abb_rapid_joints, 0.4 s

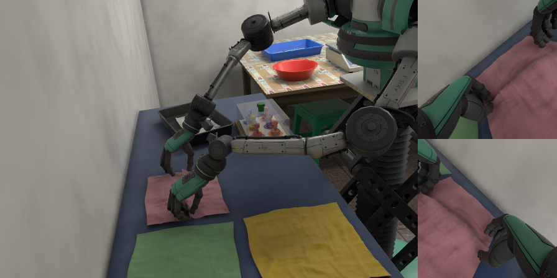R joints 78 13 -113 56 55 -33 61, 630 -42 26, 1 3 -100, 98 19 2, 41, tips 15 19 124, 21 73 125, 4 75 125, -12 75 122, -28 75 110. L joints 39 22 -42 67 22 -51 29, 616 162 15, 2 -3 -100, -100 5 -2, 6, tips 16 -39 122, 21 -54 124, 4 -66 125, -12 -57 122, -28 -59 109. Torso joints 322. Base. Camera 581 946 608, -5 -90 -44, -99 11 -11
T_ROB_R: MoveAbsJ [78.4,13.3,-112.9,55.7,55.3,-32.6,61.3], vmax, fine, tool0;
T_ROB_R: g_MoveTo 40.6;
T_ROB_R: Set_thumb [15.4,18.7,124.2];
T_ROB_R: Set_index [21.0,73.2,125.2];
T_ROB_R: Set_middle [4.3,75.3,125.1];
T_ROB_R: Set_ring [-12.5,74.7,121.6];
T_ROB_R: Set_little [-27.7,74.9,109.7];
T_ROB_L: MoveAbsJ [39.3,22.1,-42.1,67.5,22.5,-50.8,29.5], vmax, fine, tool0;
T_ROB_L: g_MoveTo 6.5;
T_ROB_L: Set_thumb [16.1,-38.8,122.2];
T_ROB_L: Set_index [21.1,-54.3,124.5];
T_ROB_L: Set_middle [4.4,-66.3,125.0];
T_ROB_L: Set_ring [-12.1,-57.3,121.6];
T_ROB_L: Set_little [-28.0,-59.4,109.4];
Set_torso [322.0];
Set_base [0.0,0.0,0.0];

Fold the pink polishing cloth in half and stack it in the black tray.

T_ROB_R: MoveAbsJ [79.9,14.6,-112.2,58.2,55.7,-34.2,61.0], vmax, fine, tool0;
T_ROB_R: g_MoveTo 44.3;
T_ROB_R: Set_thumb [15.5,17.1,124.2];
T_ROB_R: Set_index [21.0,76.4,125.0];
T_ROB_R: Set_middle [4.3,76.8,125.1];
T_ROB_R: Set_ring [-12.2,77.3,121.6];
T_ROB_R: Set_little [-27.7,78.7,109.4];
T_ROB_L: MoveAbsJ [39.4,22.8,-41.7,69.5,23.0,-52.8,29.5], vmax, fine, tool0;
T_ROB_L: g_MoveTo 0.6;
T_ROB_L: Set_thumb [16.1,-41.8,121.2];
T_ROB_L: Set_index [21.1,-52.2,123.4];
T_ROB_L: Set_middle [4.4,-62.3,124.2];
T_ROB_L: Set_ring [-12.1,-55.5,121.6];
T_ROB_L: Set_little [-28.0,-57.2,109.4];
Set_base [0.1,0.2,0.0];
